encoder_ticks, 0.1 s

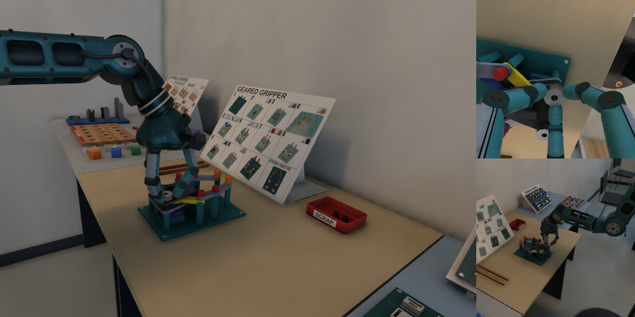R joints -7 8 85 -16 -57 -155, 489 26 86, -1 0 -100, -97 24 1, 22, tips 0 -21 152, 16 9 152, -16 9 153. Torso joints 838. Base. Camera 333 -452 318, 53 79 -31, 84 -53 7
1968,2140,3013,1870,1404,287,22,0,-21,152,16,9,152,-16,9,153,838,0,0,2048

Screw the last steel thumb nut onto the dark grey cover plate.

1922,2176,2964,1686,1282,630,6,0,-5,145,-1,-1,142,2,-2,142,838,0,0,2048
